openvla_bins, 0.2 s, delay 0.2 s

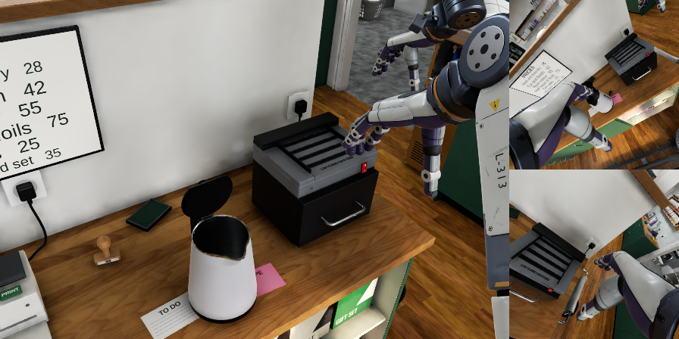R 327 -209 1028, -3 80 59, -55 -51 66, 96, tips 15 -12 123, 21 106 124, 4 106 125, -13 107 122, -28 104 102. L 195 -6 611, -3 80 60, 55 51 -66, 96, tips 15 12 123, 21 -106 124, 4 -106 125, -13 -107 122, -28 -104 102. Camera 847, 3 -80 -59

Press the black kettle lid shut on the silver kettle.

128 128 128 128 128 128 255 128 128 128 128 128 128 128 128 128 128 128 128 128 128 128 114 126 138 128 127 127 255 128 128 128 128 128 128 128 128 128 128 128 128 128 128 128
